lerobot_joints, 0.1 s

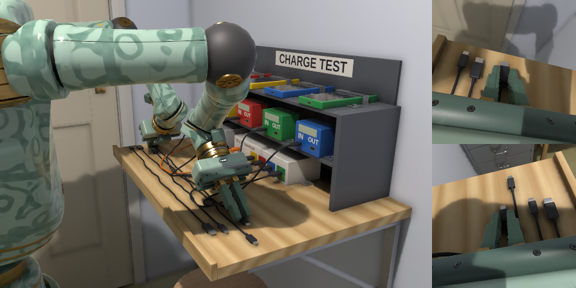R joints 105 21 -128 103 -150 131 125, 447 -271 15, 2 -77 -63, -100 -2 -1, 11. L joints 107 15 -131 101 128 -125 39, 445 245 15, 0 76 -64, 100 1 0, 15. Torso joints 276. Base. Camera 101 -855 372, 43 85 -30, 89 -45 -1
{"right_j1.pos": 104.6, "right_j2.pos": 21.5, "right_j3.pos": -128.0, "right_j4.pos": 103.2, "right_j5.pos": -149.7, "right_j6.pos": 130.5, "right_j7.pos": 124.9, "right_grip.pos": 10, "left_j1.pos": 106.9, "left_j2.pos": 15.3, "left_j3.pos": -130.6, "left_j4.pos": 100.6, "left_j5.pos": 128.3, "left_j6.pos": -125.0, "left_j7.pos": 38.7, "left_grip.pos": 13, "t1.pos": 275.7, "forward.pos": 0.0, "left.pos": 0.0, "turn_left.pos": 0.0}

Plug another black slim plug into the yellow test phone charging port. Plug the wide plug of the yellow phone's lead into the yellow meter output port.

{"right_j1.pos": 107.1, "right_j2.pos": 22.4, "right_j3.pos": -128.0, "right_j4.pos": 106.2, "right_j5.pos": -149.5, "right_j6.pos": 130.8, "right_j7.pos": 124.4, "right_grip.pos": 0, "left_j1.pos": 109.2, "left_j2.pos": 15.5, "left_j3.pos": -130.6, "left_j4.pos": 102.8, "left_j5.pos": 129.5, "left_j6.pos": -125.3, "left_j7.pos": 38.8, "left_grip.pos": 0, "t1.pos": 275.3, "forward.pos": 0.1, "left.pos": 0.0, "turn_left.pos": 0.0}
